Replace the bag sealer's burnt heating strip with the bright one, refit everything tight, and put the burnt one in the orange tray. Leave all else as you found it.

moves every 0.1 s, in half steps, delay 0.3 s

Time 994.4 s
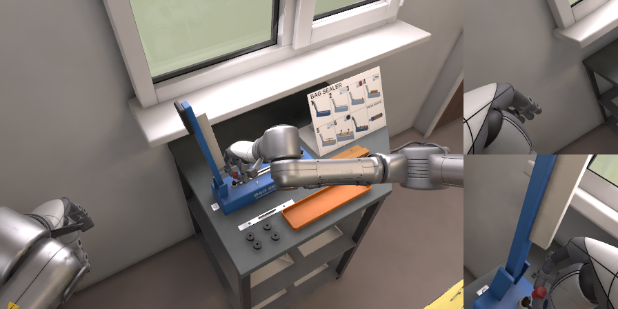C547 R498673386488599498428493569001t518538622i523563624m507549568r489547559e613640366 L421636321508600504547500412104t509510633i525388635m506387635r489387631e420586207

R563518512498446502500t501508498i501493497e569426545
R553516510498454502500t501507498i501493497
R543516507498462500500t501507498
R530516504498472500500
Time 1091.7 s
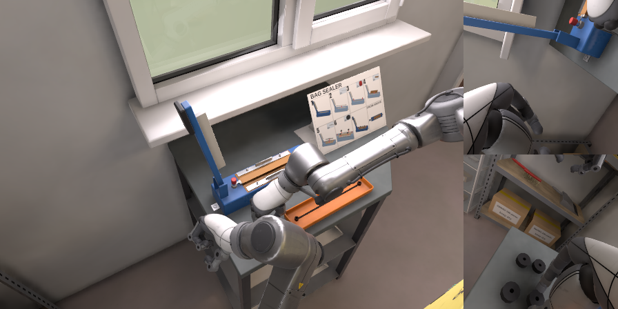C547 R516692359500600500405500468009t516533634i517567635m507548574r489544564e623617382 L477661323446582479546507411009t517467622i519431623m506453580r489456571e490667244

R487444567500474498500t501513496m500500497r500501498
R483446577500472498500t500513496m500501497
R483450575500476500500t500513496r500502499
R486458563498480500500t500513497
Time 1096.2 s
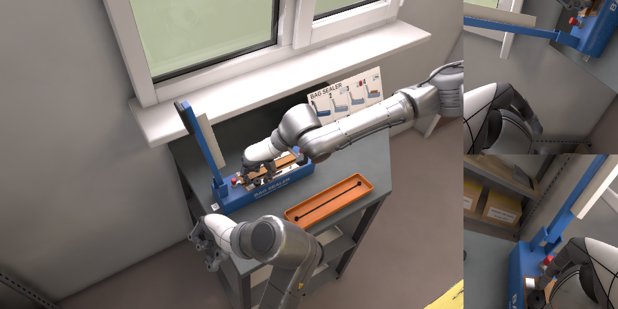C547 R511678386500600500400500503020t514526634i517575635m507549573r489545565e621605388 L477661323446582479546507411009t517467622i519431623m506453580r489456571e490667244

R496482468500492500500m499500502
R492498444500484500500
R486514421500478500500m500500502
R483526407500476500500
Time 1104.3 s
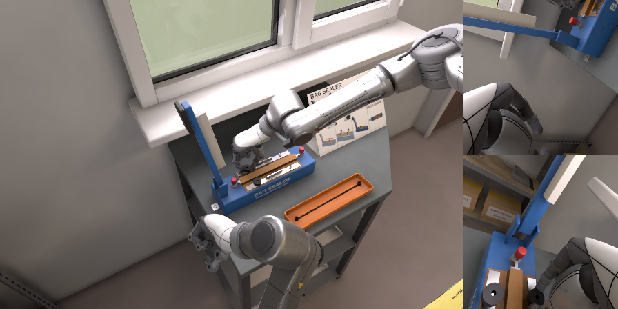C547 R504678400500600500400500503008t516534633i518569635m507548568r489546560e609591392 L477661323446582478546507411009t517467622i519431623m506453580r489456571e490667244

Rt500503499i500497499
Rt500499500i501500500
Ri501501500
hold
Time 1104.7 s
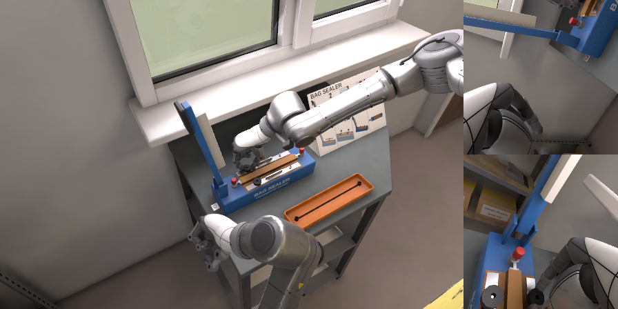C547 R504678399500600500400500503009t516534634i517569635m507548568r489546560e609591392 L477661323446582479546507411009t517467622i519431623m506453580r489456571e490667244

Rt500499500i500501500
Rt500497500i500503500
Rt499496500i500504500
Rm500499502r500499502
Rt499497500i499501500m500499506r500499506
R500496498i499501500m500498508r500497507
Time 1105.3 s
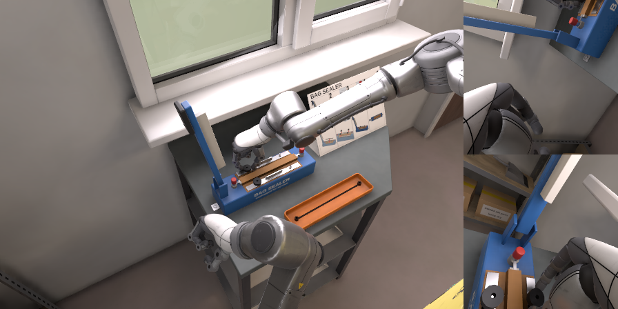C547 R504678400500600500400500503015t515530634i518573635m507548568r489546560e609591392 L477661323446582479546507411009t517467622i519431623m506453580r489456571e490667244

R500486498t500498500m500499508r500498507
R502474496m500500506r500499505
R503466488500498500500m500500502
R506464477500494500500m499501502r500500502
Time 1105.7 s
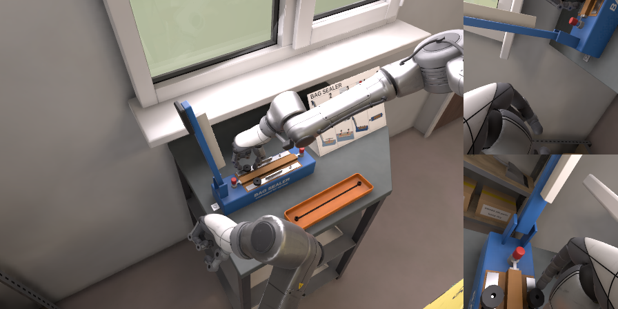C547 R504678400500600500400500503017t515527634i517575635m507546575r489544567e609590392 L477661323446582479546507411009t517467622i519431623m506453580r489456571e490667244

R513474461500490500500e512480503
R520492442500488500500e516492501
R529512422500486498500
R534528407498484498500
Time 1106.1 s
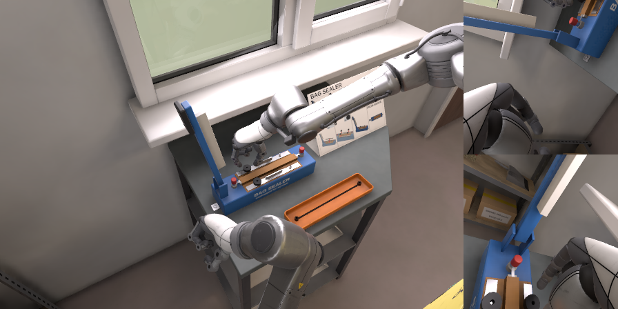C547 R505671397499600501400499500018t515526634i517575635m507547579r489543571e612586393 L477661323446582479546507411009t517467622i519431623m506453580r489456571e490667243

R535536401498482500500
R535538399498480500500
R533536399500480500500
R531536404500482500500
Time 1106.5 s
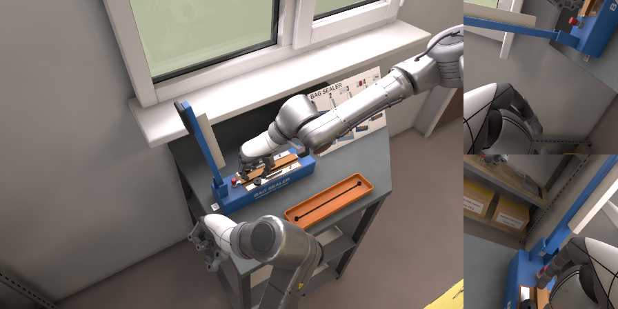C547 R511675380500600500401500489019t515526634i517575635m506547580r489543571e618592392 L477661322446582478546507411009t517467622i519431623m506453580r489456571e490667243

R528532418498484500500
R523528434498486498500
R517522453500490498500
R510520467500494500500
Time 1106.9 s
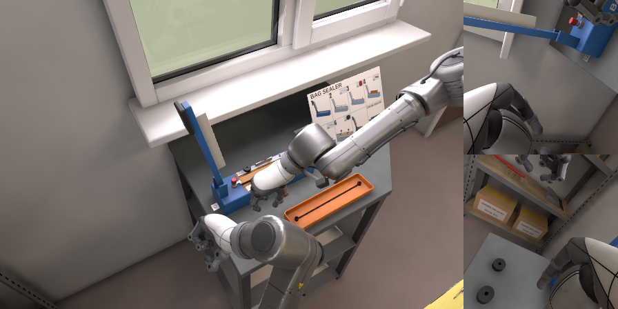C547 R519683359499600500403500475019t515526634i517575635m506547580r489543571e622602388 L477661322446582479546507411009t517467622i519431623m506453580r489456571e490667243

R505516480
R503512490498498500500
R502504496500498500500
R500500498
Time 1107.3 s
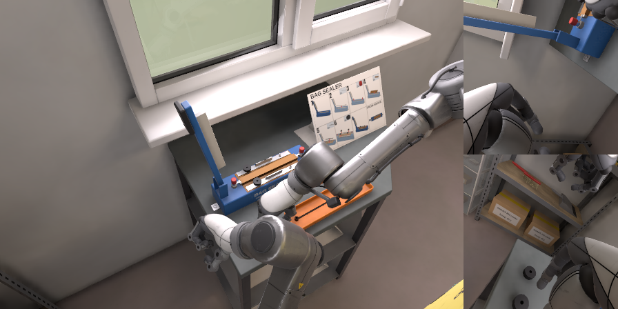C547 R521687352500600500405500470019t515526634i517575635m506547580r489543571e623607387 L477661323446582479546507411009t517467622i519431623m506453580r489456571e490667244

hold
hold
R500510498
R500522498
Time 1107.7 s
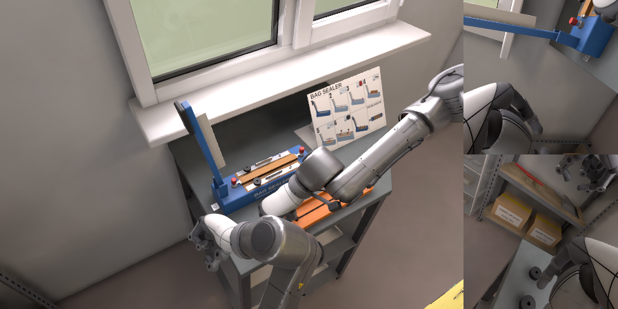C547 R521689351500600500405500469019t515526634i517575635m506547580r489543571e622607386 L477661323446582479546507411009t517467622i519431623m506453580r489456571e490667244

R502526498
R502520498
R500514498
R500508498
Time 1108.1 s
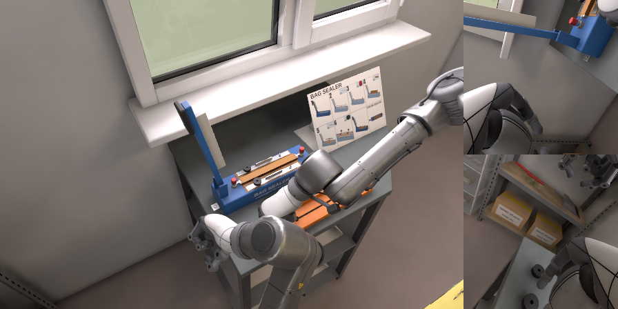C547 R522693351500600500405500469019t515526634i517575635m506547580r489543571e622610385 L477661323446582479546507411009t517467622i519431623m506453580r489456571e490667244

hold
hold
hold
Rt500502501i499497500
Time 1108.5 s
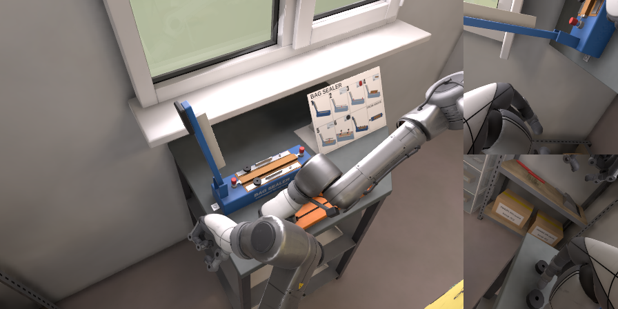C547 R522695351500600500405500469019t515526634i517575635m506547580r489543571e622611385 L477661323446582479546507411009t517467622i519431623m506453580r489456571e490667244

Rt500503501i499495500
Rt501504500
Rt501506500i500494500
Ri501494500
Rt501504500i501494500
Rt500503499i500496499
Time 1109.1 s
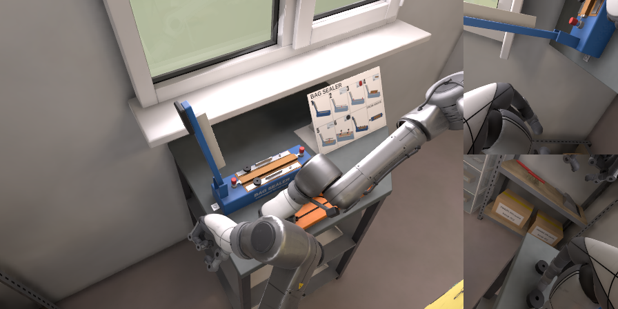C547 R522695351500600500405500469011t515531634i516570636m506547580r489543571e622611385 L477661323446582479546507411009t517467622i519431623m506453580r489456571e490667244

Rt501509497i501491497m500500498r500501498
R500500498t501514495i502487495m500500496r500500497
Rt501515496i502487496r500500497
Rt501515496i502486496m500500497r500500497
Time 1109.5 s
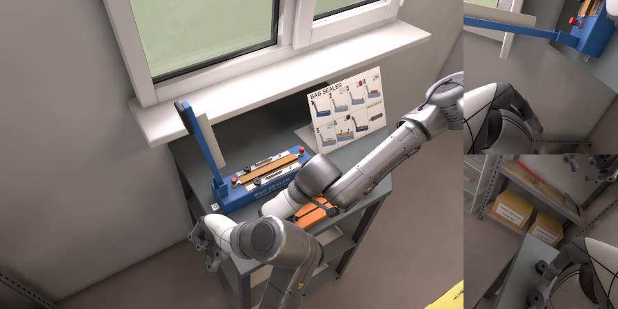C547 R522695351500600500405500469009t515532634i517568636m506547580r489543571e622611385 L477661323446582479546507411009t517467622i519431623m506453580r489456571e490667244

R500496498t501514496m500500497r500500497
R500492498t501514496m500500497r500500497
R500486498t501514496m500500497r500500497
R500476500500498500500t501514496m500500497r500501497
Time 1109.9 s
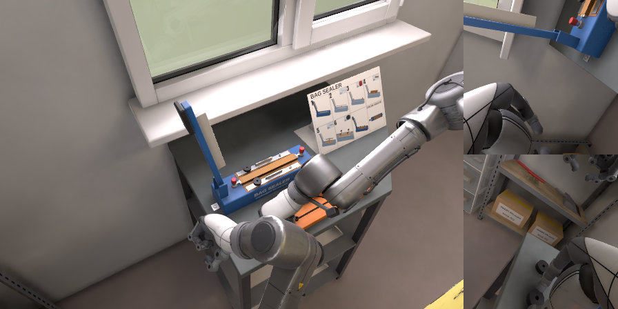C547 R521694351500600500405500469008t516533634i517568636m507548575r489544566e622611385 L477661323446582479546507411009t517467622i519431623m506453580r489456571e490667244

R500462504500496500500t501514496m500500497r500501497e491458519
R504450522500492500500t501514496m500500497
R507440546500490498500t501514496m500500497r500501498
R511442569500486498500t501514496m500501497
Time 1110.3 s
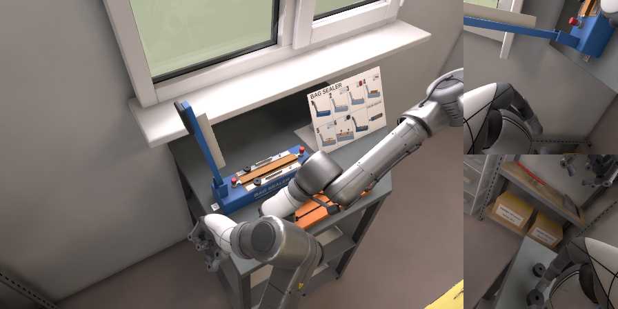C547 R521690351500600500405500468008t516533634i517568636m507548571r489544563e622607387 L477661323446582478546507411009t517467622i519431623m506453580r489456571e490667244

R514454587498484498500t501514496r500501499
R512466591498486500500t501514496r500501499
R509476578500490500500t501514496
R509482568502492500500t501514496e450416504 Le500500502
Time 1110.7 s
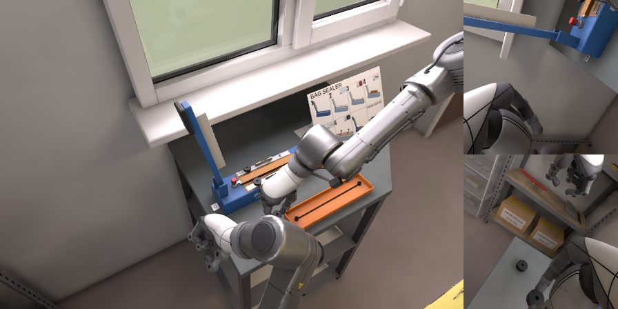C547 R524679365500600500409500458009t516533634i517568636m507549568r489545561e619583393 L477661323446581479546507411009t517467622i519431623m506453580r489456571e490667244

R509484566504492498500t501514496e494478500 Le502500502
R511482573502490498500t501514496e534532500
R516480591500486498500t501514496e544552499
R517478599498484498500t501514496e528552498 Le498500502
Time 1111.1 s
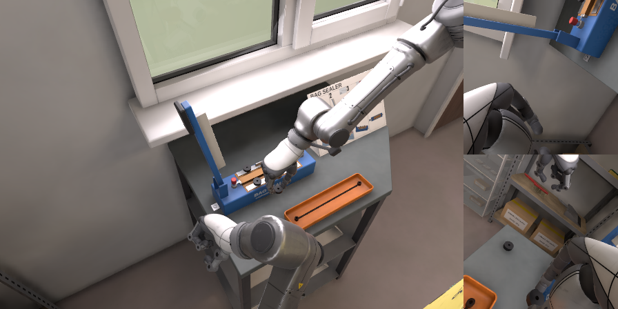C547 R525675382500600501412500452009t516533634i517568636m507549567r489546560e612566394 L477661322446582479546507411009t517467622i519431623m506453580r489456571e490667244

R515478597498484498500t501514496e506542498
R512484583500488500500t501514496e492532499
R511496567502490500500t501514496e484530499
R507504548502492500500t501514496e480528499
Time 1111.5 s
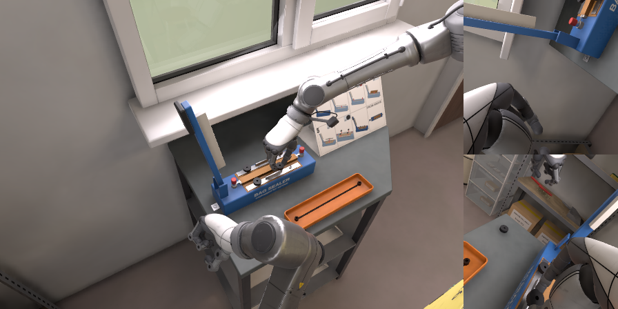C547 R528671401500600499417500444009t516533634i517568636m507549567r489546560e618575394 L477660323446582479546507411009t517467622i519431623m506453580r489456571e490667244

R504512532t501514496e478522500
R503514516500498498500t501514496
R500512504502498498500t501514496
Rt501514496
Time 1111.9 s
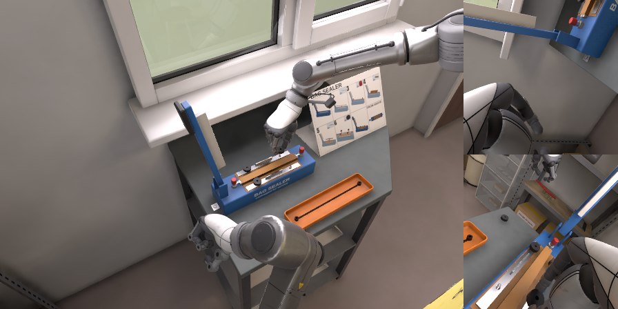C547 R530672412499600499421499439009t516533634i517568636m507549567r489546560e615581394 L477661323446582479546507411009t517467622i519431623m506453580r489456571e490667244

R500500498t501514496
Rt501514496
Rt501514496
Rt501514496
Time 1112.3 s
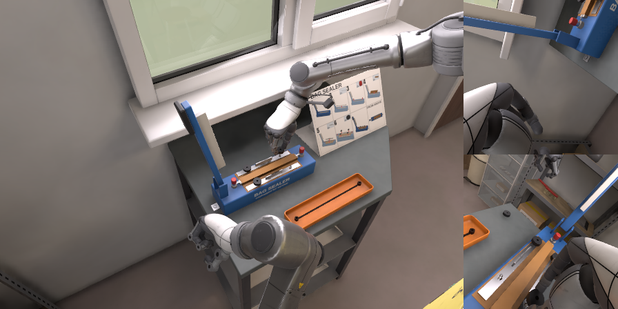C547 R530674413500600500421500438009t516533634i517568636m507549567r489546560e614582394 L477661323446582479546507411009t517467622i519431623m506453580r489456571e490667243

R500502498t501514496
R500506500t501514496
R500512500t501514496
R500514498t501514496
R500512496t501513496
R500512496500502500500t501513496
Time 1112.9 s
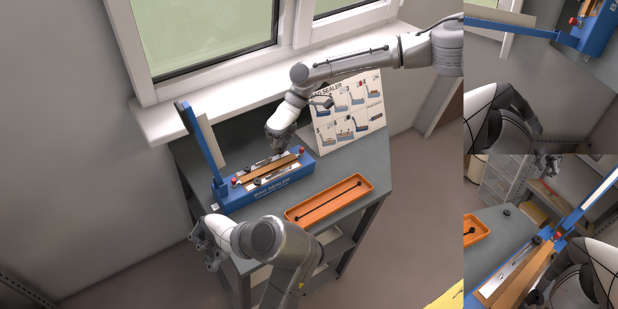C547 R530675414500600500421500439009t516533634i517568636m507549567r489546560e614583394 L477661323446582478546507411009t517467622i519431623m506453580r489456571e490667243

R500512496500516500500t501513496i502486495
R502510496500534500500t501514496
R502498498500546500500t501514496e524472502
R502496498500548500500t501514497
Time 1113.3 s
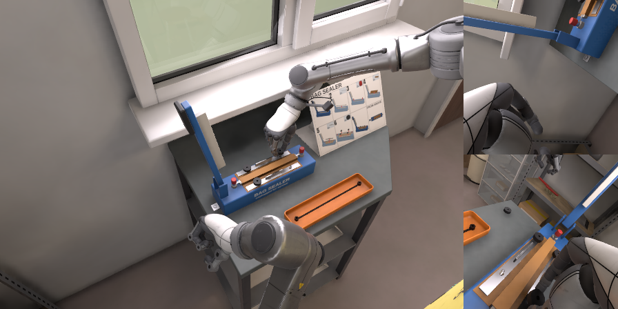C547 R530678414500600500419500442009t516533634i516567635m507549567r489546560e614584393 L477661322446582479546507411009t517467622i519431623m506453580r489456571e490667243

R502498498500548500500t501513497e502450504
R500498498502548500500t501513497
R500498496502548500500t501513496
R497500492500544502500t501513496
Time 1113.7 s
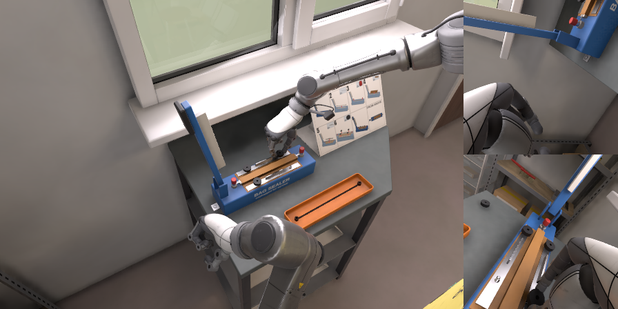C547 R530678414501600500405500468009t516533634i516568635m507549567r489546560e618576394 L477661323446582478546507411009t517467622i519431623m506453580r489456571e490667243

R502498496500530502500t501514496
R502496500500514500500t501514496i502487496
Rt501514496
Rt501514496
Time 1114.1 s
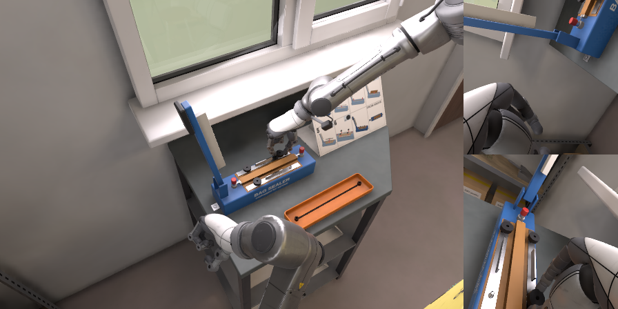C547 R530678414499600499400499501009t516533634i517567635m507549567r489546560e603558394 L477661323446581478546507411009t517467622i519431623m506453580r489456571e490667244

Rt501513496
Rt500506498i501493498
Rt500499500i500499500
Ri500501500
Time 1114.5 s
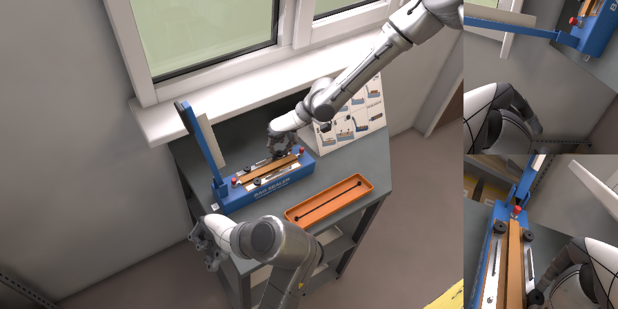C547 R530678414500600499400500503009t516533634i516568635m507549567r489546560e602556393 L477661323446582479546507411009t517467622i519431623m506453580r489456571e490667244

Rt500499500
Rt500499500i500501500
Rt500498500i500501500
Rt499495500i500505500m500500501r500500501
Ri500506500m500499505r500498505
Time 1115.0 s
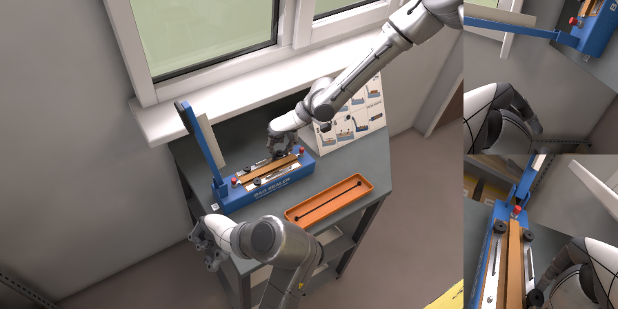C547 R530678414500600499400500503012t515531634i516570635m507549567r489546560e602556393 L477661323446582479546507411009t517467622i519431623m506453580r489456571e490667244

Ri500504500m500499506r500497507
Rm500500506r500498507
R500490496m500501505r500499506
R500478496m500501504r500500504
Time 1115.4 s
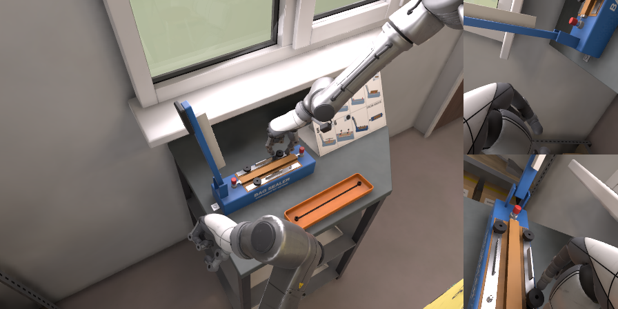C547 R530678414500600499400500503019t515527634i516576636m507548573r489544566e602556393 L477661323446582479546507411009t517467622i519431623m506453580r489456571e490667244

R499466492m500500502
R497458486500496500500m500500502
R490458475500494500500m500500502
R487464459500492500500m500500502
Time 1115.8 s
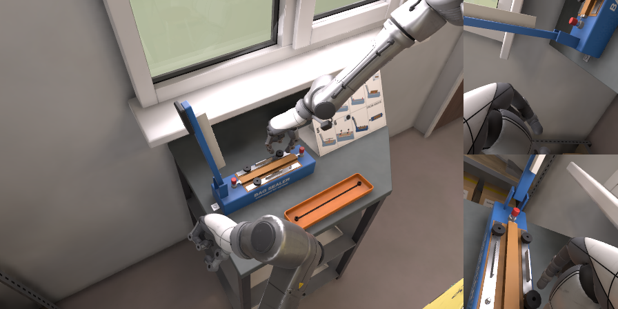C547 R531675414500600499400500503020t515526634i517576636m507548577r489543571e602553393 L477661323446582478546507411009t517467622i519431623m506453580r489456571e490667244

R477482435500490500500
R472500414500488500500m500499501e410462476
R469516402500488498500m500499501e404478475
R467524396500488498500m500499501e408496474
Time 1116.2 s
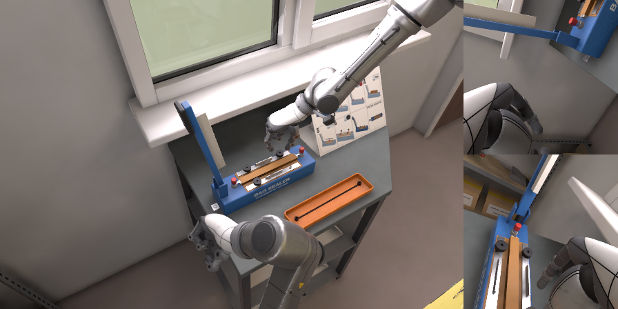C547 R527668404499600500400499496019t515526634i517576636m507548579r489543571e597544390 L477661323446581478546507411009t517467622i519431623m506453580r489456571e490667244

R466530394500486498500e406506471
R469532396500486500500e403512465
R469532396500486500500e407518462
R467532396500486500500e411522458
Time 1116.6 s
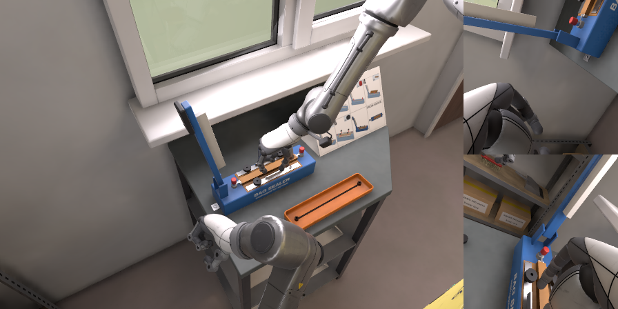C547 R521673385500600500401500488019t515526634i517576636m507547580r489543571e576541384 L477661323446582478546507411009t517467622i519431623m506453580r489456571e490667244

R467530398500486500500e415528456
R469532400500486500500e421530453
R472528410500488500500
R477524423500490500500
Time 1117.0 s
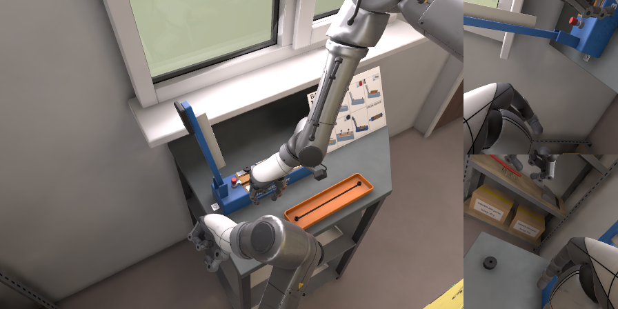C547 R513681361500600500403500477019t515526634i517576636m507547580r489543571e556544374 L477661322446582478546507411009t517467622i519431623m506453580r489456571e490667244

R484520443500492500500e475524484
R489518461500494500500e492526499
R494516478500496502500
R497512490
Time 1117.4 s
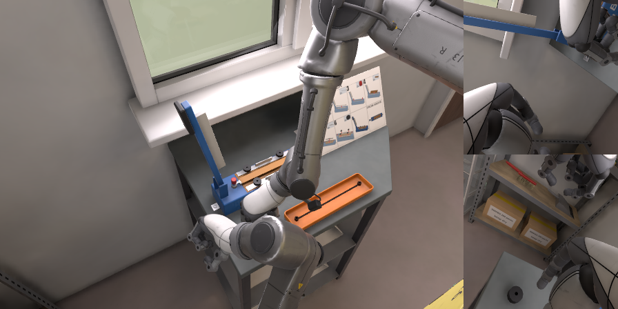C547 R509686348500600500404500471019t515526634i517576636m507547580r489543571e544550366 L477661322446582479546507411009t517467622i519431623m506453580r489456571e490667244

R502508494500498500500
hold
hold
hold
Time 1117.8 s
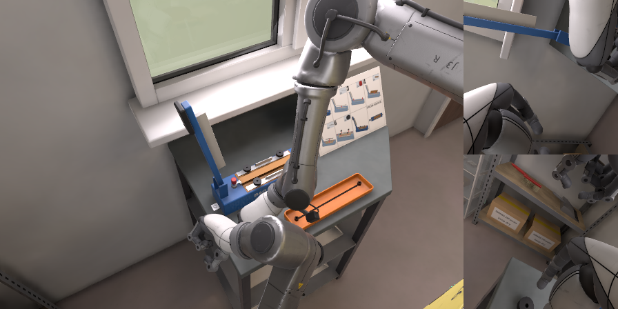C547 R508689344500600500405500468019t515526634i517576636m507547580r489543571e543553366 L477661322446582479546507411009t517467622i519431623m506453580r489456571e490667244

hold
hold
R502500500
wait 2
R502500498
R504510500
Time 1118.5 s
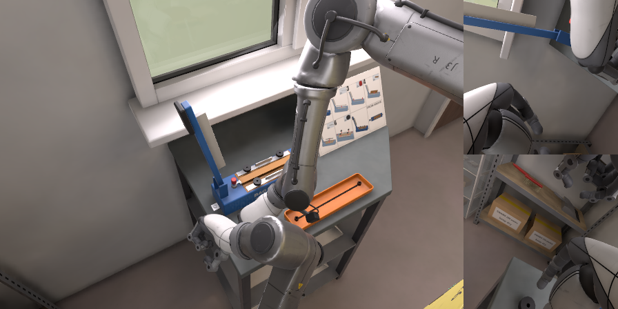C547 R508689345500600500405500468019t515526634i517576636m507547580r489543571e543553366 L477661322446582479546507411009t517467622i519431623m506453580r489456571e490667244

R506520500
R504522500
R502520500e513528517
R502512500
R502508500498502500500
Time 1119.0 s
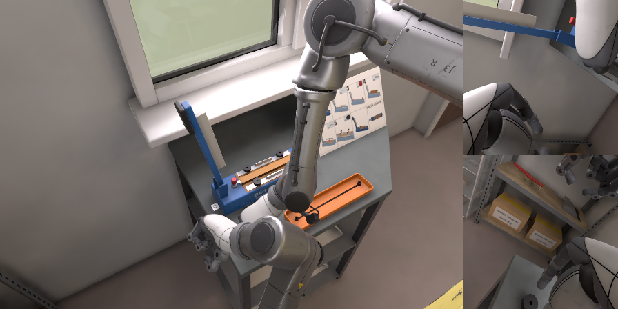C547 R509692345500600500405500468019t515526634i517576636m507547580r489543571e543557367 L477661322446582479546507411009t517467622i519431623m506453580r489456571e490667244

hold
R502500498500500500500
R502498498
hold
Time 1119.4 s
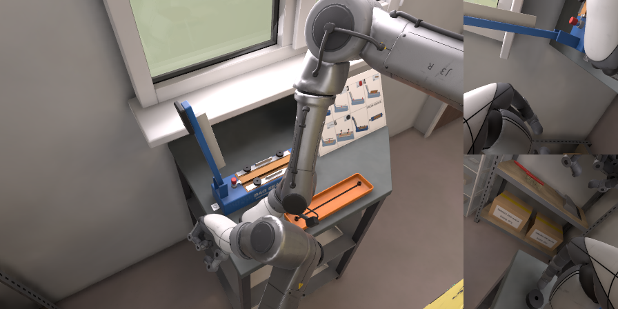C547 R509695345500600499405500469019t515526634i517576636m507547580r489543571e545560369 L477661322446582479546507411009t517467622i519431623m506453580r489456571e490667243

Rt500501500i500498500
Rt501504500i500495500
Ri500495500
Rt501504500i500494500
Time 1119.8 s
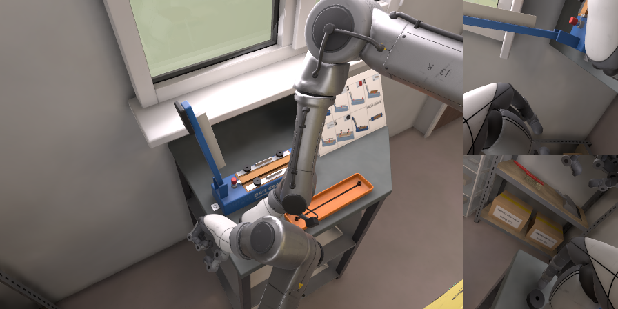C547 R509695345500600500405500469018t515527634i517575636m507547580r489543571e545559369 L477661322446582479546507411009t517467622i519431623m506453580r489456571e490667243

Rt501503500i500494500
Rt500503501i500494500
Rt500501500i500497499
Rt500507498i501493497m500500499r500500499
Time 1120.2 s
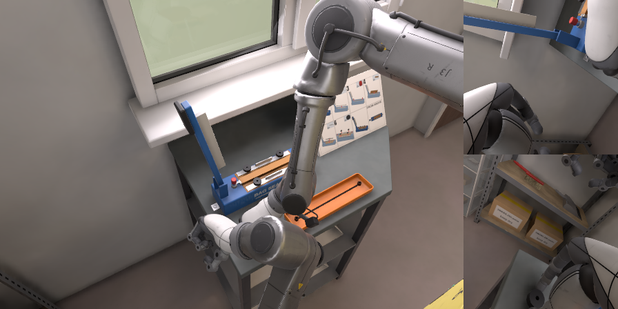C547 R509695345500600500405500469011t515531634i517569636m507547580r489543571e545559369 L477661322446582479546507411009t517467622i519431623m506453580r489456571e490667243

Rt501513496i502488496m500500496r500500497
Rt501515496i502487496
Rt501515496i502487496m500500496r500500497
Rt501514496m500500497r500500497
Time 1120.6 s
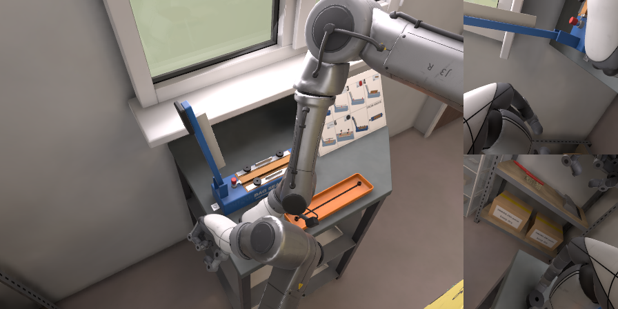C547 R509695345500600500405500469009t515532634i517567635m507547577r489543569e545559369 L477661322446582479546507411009t517467622i519431623m506453580r489456571e490667243

R502496498t501514496m500500497r500500497
R502488498t501514496m500500497r500500497
R502482500t501514496m500500497r500501497
R507476510500498500500t501514496m500500497r500501497
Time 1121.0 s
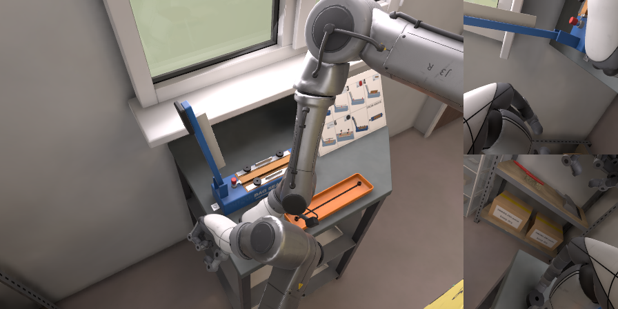C547 R509694345500600500405500469008t516532634i517566635m507547574r489543565e545559369 L477661322446582479546507411009t517467622i519431623m506453580r489456571e490667243

R514472521500494500500t501514496m500500497
R525470544500490500500t501514496m500501497r500501498e561480546
R535470564500488500500t501514496
R544470579498486500500t501514496r500501499
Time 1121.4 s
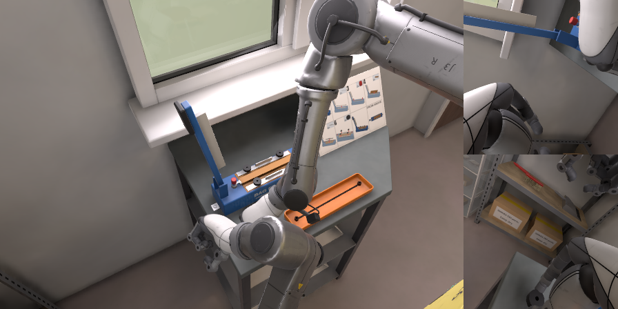C547 R510689348500600500406500466009t516532634i517566635m507547570r489544562e548555370 L477661322446582479546507411009t517467622i519431623m506453580r489456571e490667243

R546470585498486502500t501514496m500501499r500502499
R548468589500484502500t501514496
R548468587500484500500t501514496
R548468589500484500500t501514496e698570552
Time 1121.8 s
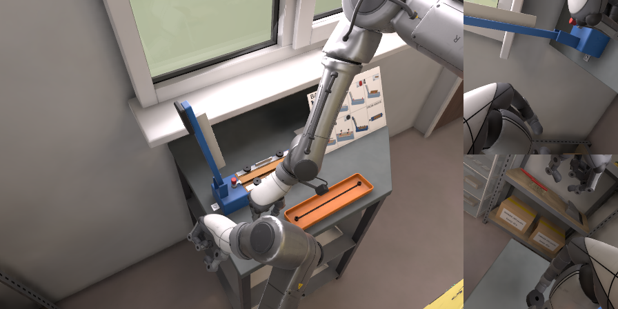C547 R518684362500600499409499458009t516532634i517566635m507548568r489546560e569552384 L477661323446582479546507411009t517467622i519431623m506453580r489456571e490667243

R548470591500486500500t501514496e683586531
R548470587500486500500t501514496
R546472577500486500500t501514496
R534476562500488500500t501514496
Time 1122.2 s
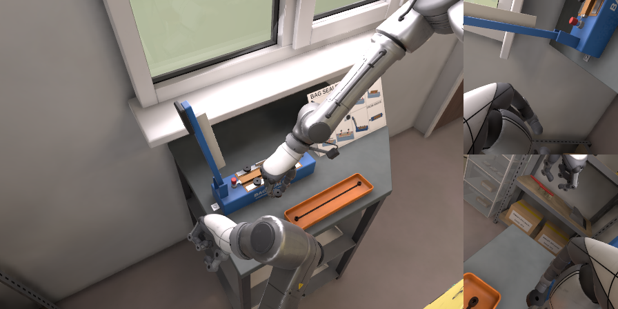C547 R527678381500600500415500448009t516532634i517566635m507549567r489547560e606562394 L477661322446582479546507411009t517467622i519431623m506453580r489456571e490667243

R525482548498490500500t501514496
R519490537t501514496
R514496525500496500500t501514496
R507502514502496500500t501514496
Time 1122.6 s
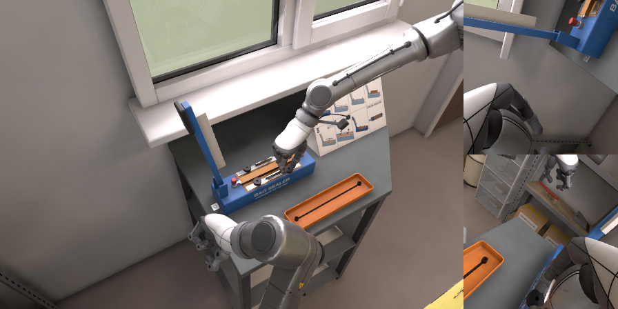C547 R536673397499600499420499440009t516532634i517566635m507549567r489547560e621571394 L477661323446582479546507411009t517467622i519431623m506453580r489456571e490667243

R502506506t501514496e490508501
Rt501514496e488502501 Le498500502
Rt501514496
Rt501514496
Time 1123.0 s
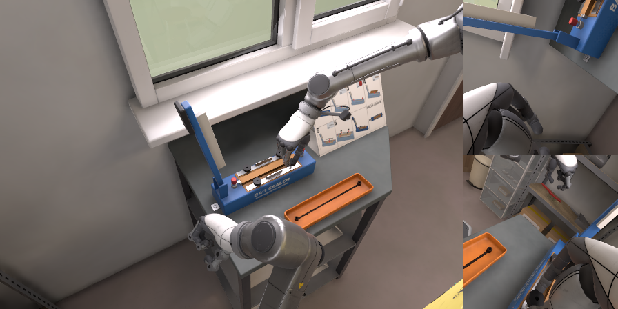C547 R538674400499600500421499438009t516532634i517566635m507549567r489547560e622573394 L477660323446581478546507411009t517467622i519431623m506453580r489456571e490666243

Rt501514496
Rt501514496
Rt501514496
R498498496t501514496
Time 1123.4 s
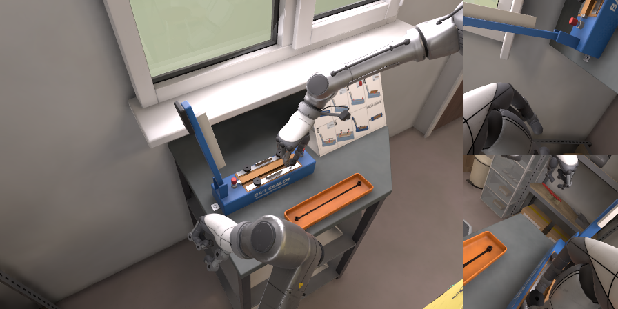C547 R538674400499600500421499438009t516532634i517566635m507549567r489547560e622572394 L477661323446582479546507411009t517467622i519431623m506453580r489456571e490667244

Rt501514496
R498498496t501514496
Rt501514496
Rt501514496
Rt501514496
R500500498t501514496
